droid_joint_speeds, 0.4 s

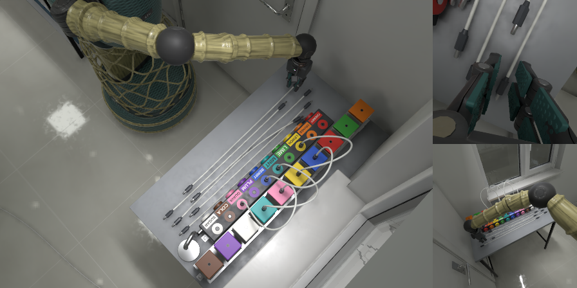R joints 115 -6 52 74 123 65 148, 805 208 86, 9 -9 -99, -99 -10 -8, 22. Torso joints 563. Base. Camera 1115 -548 1630, -23 22 -95, 74 67 -2

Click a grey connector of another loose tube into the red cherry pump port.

[-0.10, -0.01, 0.02, -0.06, 0.09, -0.10, 0.23, 0.80, 0.000, 0.000, 0.000, 0.000]
